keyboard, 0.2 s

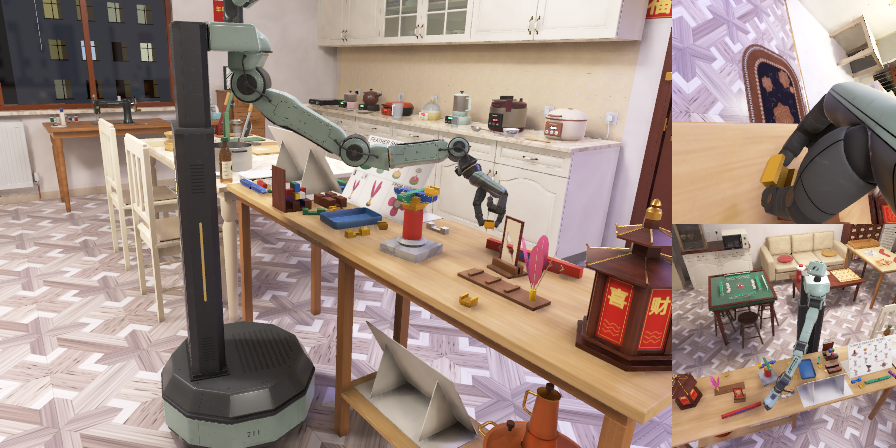R 517 488 1570, -8 93 -37, 98 0 -22, 14, tips 19 31 148, 21 77 150, 8 53 80, -13 49 71. Base. Camera 556, 1 31 95, 100 -2 0

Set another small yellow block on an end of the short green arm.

> d1 r20 x14
